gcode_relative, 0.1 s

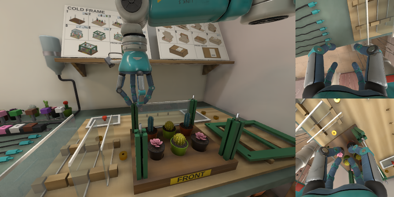R 436 -52 1021, 0 -1 -100, 15 -99 1, 29, tips 0 -21 123, 21 0 123, 0 22 123, -21 0 123. L 338 250 1041, 0 0 -100, 48 -88 0, 61, tips 0 38 123, 37 0 123, 0 -37 123, -37 0 123. Base. Camera 168 -21 1109, 93 -22 -29, -23 -97 0

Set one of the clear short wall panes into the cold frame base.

T1 G91 G1 X-7.0 Y22.0 Z-6.7 A0.2 B0.0 C9.5 S29.0
T2 G91 G1 X0.0 Y0.0 Z0.0 A0.0 B0.0 C0.0 S61.8
